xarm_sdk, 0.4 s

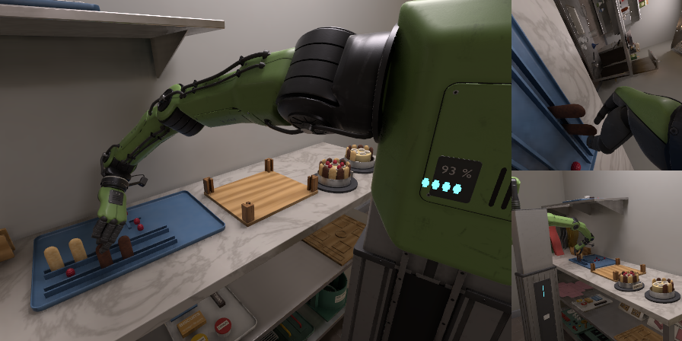R 207 -669 906, 55 -17 -82, 30 95 0, 13, tips 15 27 124, 15 67 125, 6 44 74, -10 40 66. Base. Camera 401 -32 1323, -74 -55 -39, -59 81 -3
arm.set_servo_cartesian([206.5, -669.0, 906.3, -179.9, 35.2, 162.7])
arm.set_gripper_position(117)
arm.move_thumb(15.2, 27.1, 124.3)
arm.move_index(15.3, 66.9, 125.0)
arm.move_middle(6.2, 43.7, 74.5)
arm.move_ring(-10.0, 40.2, 65.6)
base.move(0.0, 0.0, 0.0)

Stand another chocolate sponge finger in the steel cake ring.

arm.set_servo_cartesian([206.3, -668.9, 905.6, -179.9, 35.2, 162.7])
arm.set_gripper_position(49)
arm.move_thumb(15.2, 33.1, 124.3)
arm.move_index(15.4, 63.9, 125.0)
arm.move_middle(6.1, 43.6, 74.5)
arm.move_ring(-10.0, 40.0, 64.9)
base.move(-0.1, 0.0, 0.0)
